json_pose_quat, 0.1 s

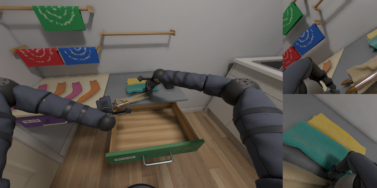R 685 -48 821, -2 8 -100, 98 19 -1, 0, tips 15 37 125, 24 50 126, 7 49 126, -10 42 61, -22 40 55. L 555 203 828, 55 21 -80, -74 -32 -59, 0, tips 14 -41 124, 18 -52 126, 6 -44 69, -10 -41 61, -21 -40 55. Base. Head 0 39. Camera 136 0 1255, 78 0 -63, 0 -100 0
{"right": {"position": [0.685, -0.048, 0.821], "rotation": [0.034, -0.637, -0.770, -0.025], "gripper": 0.000, "thumb": [0.015, 0.037, 0.125], "index": [0.024, 0.050, 0.126], "middle": [0.007, 0.049, 0.126], "ring": [-0.010, 0.042, 0.061], "little": [-0.022, 0.040, 0.055]}, "left": {"position": [0.555, 0.203, 0.828], "rotation": [0.253, -0.793, 0.523, -0.182], "gripper": 0.000, "thumb": [0.014, -0.041, 0.124], "index": [0.018, -0.052, 0.126], "middle": [0.006, -0.044, 0.069], "ring": [-0.010, -0.041, 0.061], "little": [-0.021, -0.040, 0.055]}, "base": [0.000, 0.000, 0.000], "head": [-0.001, 0.681]}

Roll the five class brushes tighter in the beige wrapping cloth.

{"right": {"position": [0.685, -0.047, 0.821], "thumb": [0.015, 0.045, 0.123], "index": [0.023, 0.046, 0.125], "middle": [0.006, 0.045, 0.124]}, "left": {"thumb": [0.014, -0.044, 0.123], "index": [0.018, -0.049, 0.125], "middle": [0.006, -0.044, 0.068]}}
